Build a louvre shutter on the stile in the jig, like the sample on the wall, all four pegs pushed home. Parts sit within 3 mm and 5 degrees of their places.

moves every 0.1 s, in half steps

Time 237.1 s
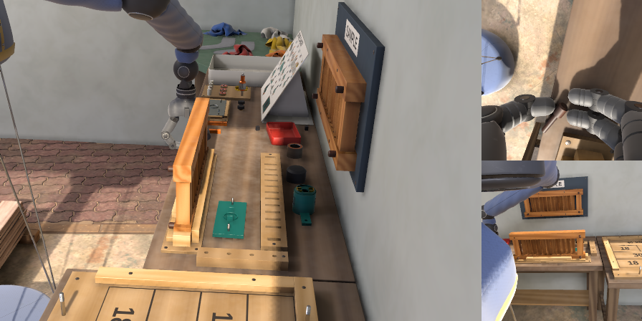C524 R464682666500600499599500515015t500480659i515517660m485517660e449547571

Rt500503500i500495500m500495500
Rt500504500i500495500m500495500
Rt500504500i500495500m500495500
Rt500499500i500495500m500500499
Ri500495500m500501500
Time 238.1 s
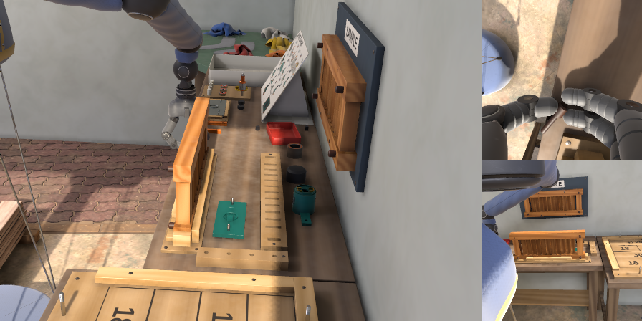C524 R464682666500600499599500515005t500484658i515509659m485513660e449547571

Rt500503499
Ri500499500
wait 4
R498496501
R498492501
R498486501m500495498
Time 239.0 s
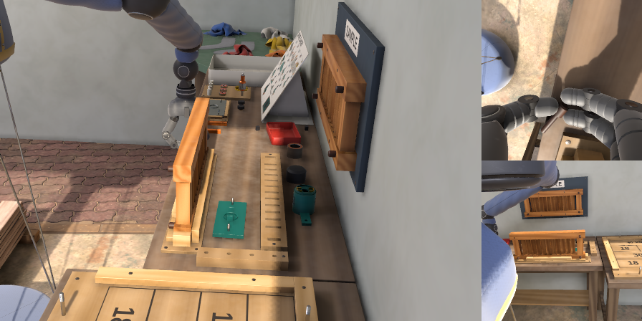C524 R464682666500600499599500515004t500484658i515508659m485513661e449546571

R498482501
R497480503
R497478503
R497476503
R498478501
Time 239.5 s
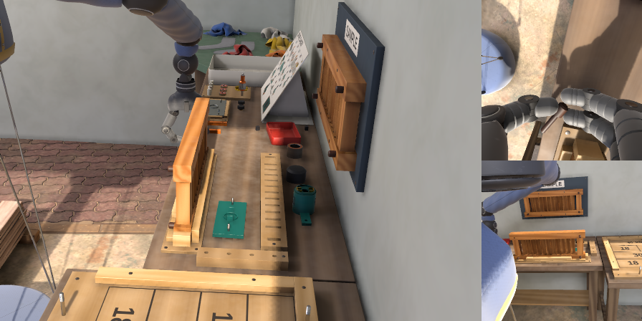C524 R464676666500600499599500515004t500484658i515508659m485513661e450544569

R500486503
hold
hold
hold
Rt500506497i500497498m500492496
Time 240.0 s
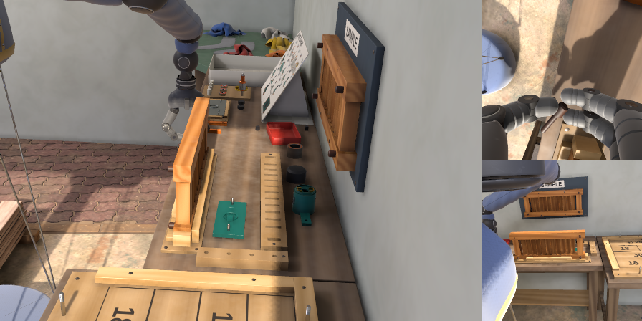C524 R464675666500600499599500515004t500484658i515508659m485513661e450543569

Rt500511495i500493496m500488494
Rt500514493i500491495m500486492
Rt500513492
Rt500513492i500495498m500484492
Rm500484491
R498494501
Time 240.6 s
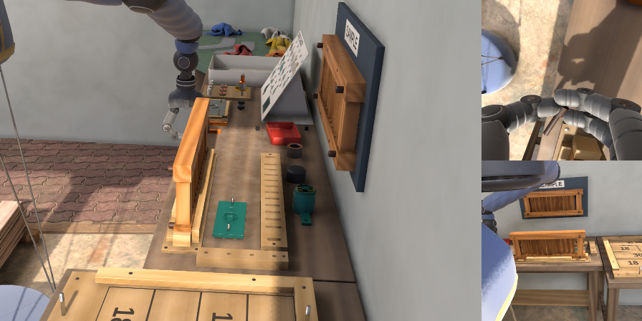C524 R464675666500600499599500515000t500487658i515500655m485513661e450543569

R498482501
R498466501e502478496
R497444503e502464493
R497422503500498500500e502452490
R498412501
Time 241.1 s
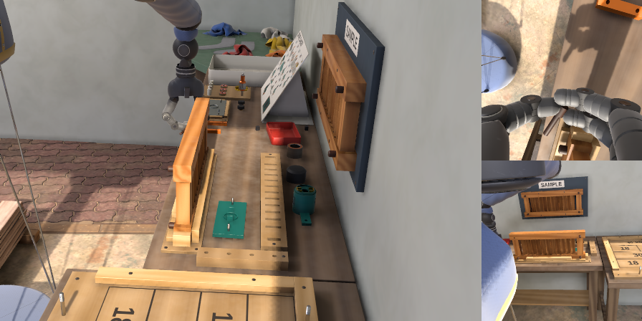C524 R464663666501600500599499516000t500487658i515500655m485513660e450535567

R498412501
R498410501e499446493
R498410504e499442493
R497410503e496436495
R497410503e491410502
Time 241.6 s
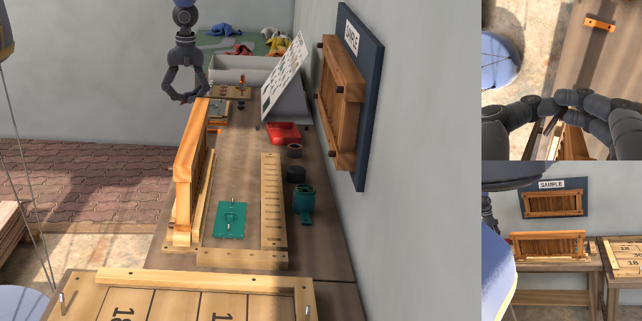C524 R464639666501600500599499516000t500487658i515500655m485513660e450518564

R497410503e490414503
R498408504500498500500e490432498
R496422495500488503500e490444491
R494436487498474504500e490452491
R491452479495458504500e484434500
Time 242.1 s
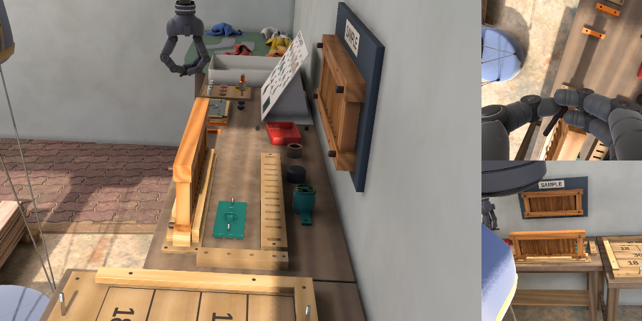C524 R464618664500600500597500525000t500487658i515500655m485513660e447499563

R485468473494444505500e480422507
R482482468494432505500e483438504
R481492464494426505500e487460497
R482498460494424505500e489468496
R482500460494424505500e489468499
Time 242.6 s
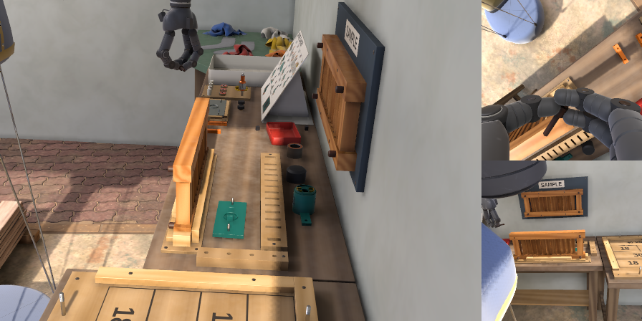C524 R460614654498600493563507577000t500487658i515500655m485513660e442482562

R482498463492426506500e488468505
R479498463492426506500e488470505
R481496464494424505500e491478495
R481498461494424505500e494486489
R482502463493428504500
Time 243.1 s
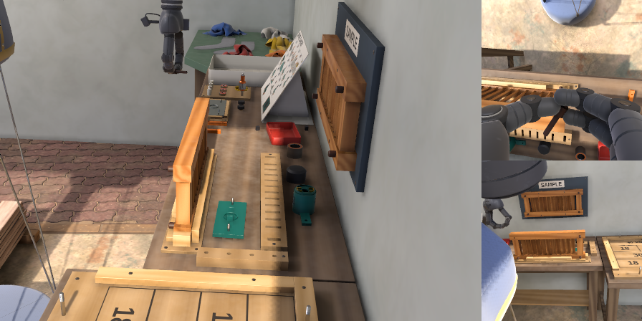C524 R455614643500599486497514599000t500487658i515500655m485513660e439474561

R483506467493434504500
R484514474494444505500
R488526479495454504500
R493544485497468503500e508518509
R495560491498482501500e514532514
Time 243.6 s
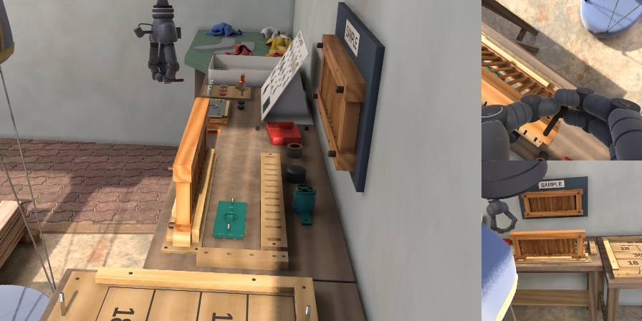C524 R452620635503598483450516585000t500487658i515500655m485513660e438473561

R503566497497492500500
R514562501
R520554502
R520544502
R516532500
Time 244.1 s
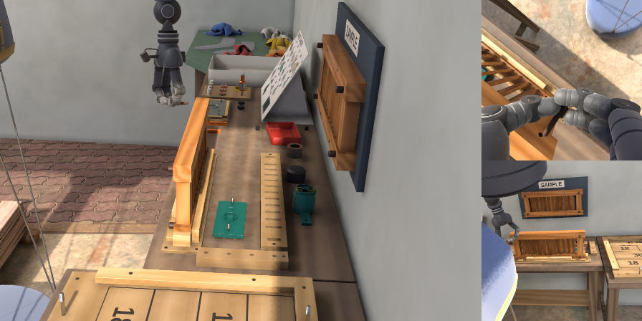C524 R456637635503598482447517583000t500487658i515500655m485513660e443485565

R511520501
R504510502
R500502503502500499500
hold
hold
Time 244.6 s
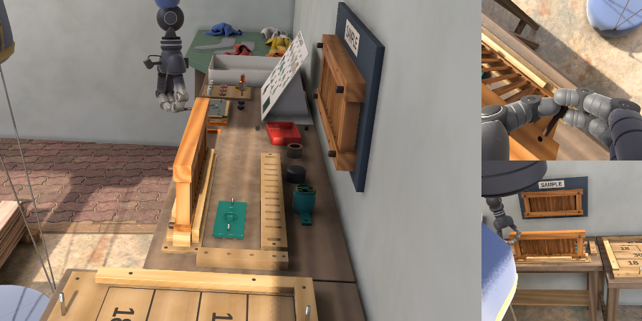C524 R458640635504598483447517583000t500487658i515500655m485513660e444487565

R500496503500504503500t500512493m500483490
R504494505499508506500
R505494506501510507500e501506502
R508494506501512510500
R507494505501510507500
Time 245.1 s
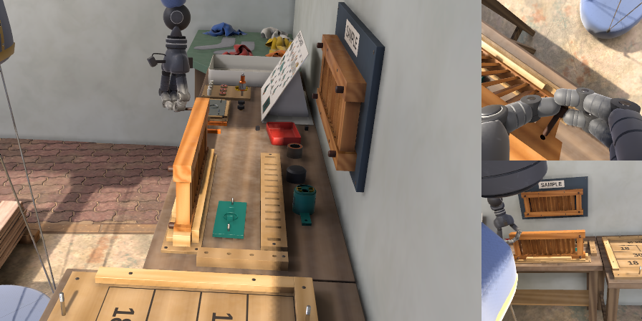C524 R459639635497598483453514587000t500487659i515500656m485513660e444488564

R505496503500506503500
R506498501
R507498502
R504496502500500500500
R503498503
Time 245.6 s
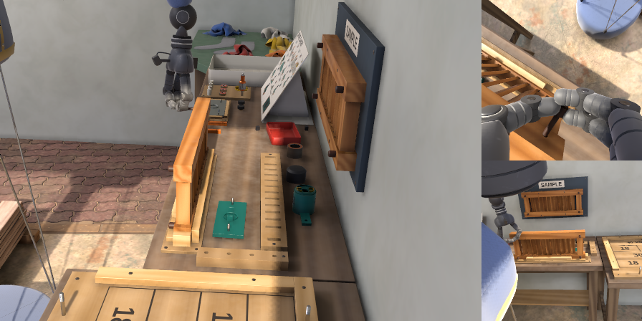C524 R461639636495598483455513588000t500487659i515500656m485513661e444489564

R501498502
hold
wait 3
R500498503
R498498504
R498496504
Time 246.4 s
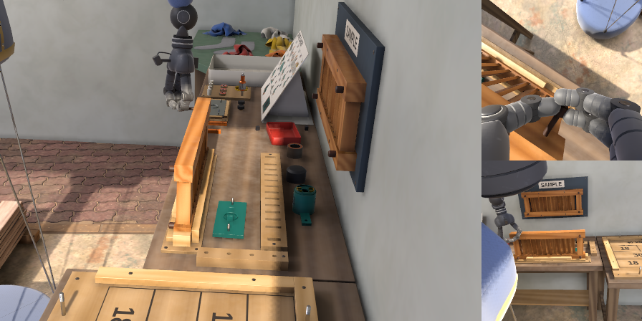C524 R462639636495598483455513588000t500487659i515500656m485513660e444489564

hold
hold
hold
R501498502
R504498502
R508496501
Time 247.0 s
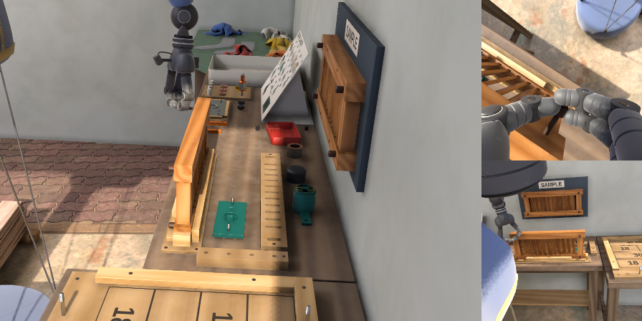C524 R462639636495598483455513588000t500487659i515500656m485513661e444489564

R510496502
R511496504
R510496502
R510496502
R508496501
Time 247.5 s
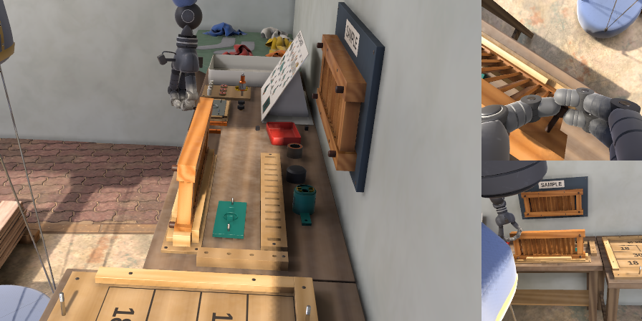C524 R465638636495598483455513588000t500487659i515500656m485513660e444489565

hold
R501498502
hold
hold
R495498504
R491498502
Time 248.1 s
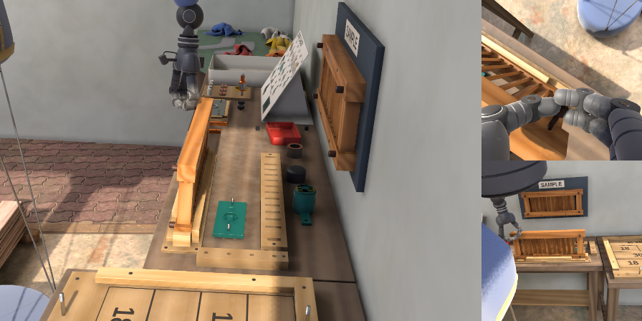C524 R466638636495598483455513588000t500487659i515500656m485513660e444489565

R488500502
R488498502
R493498504
hold
R497498503
